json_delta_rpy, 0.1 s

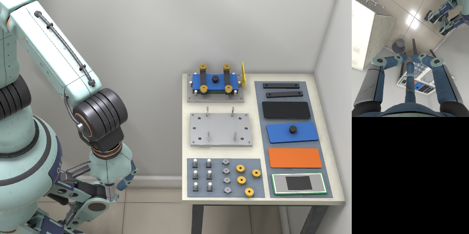R 294 -289 327, 0 0 -100, 0 100 0, 11, tips 0 -17 145, 10 6 144, -10 6 144. Base. Camera 425 -828 1209, 0 64 -77, 100 -1 -1

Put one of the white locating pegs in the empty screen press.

{"arm": {"grip": 0.10}, "base": {"forward": 30.2, "left": 1.9, "turn_left": 0.0}}
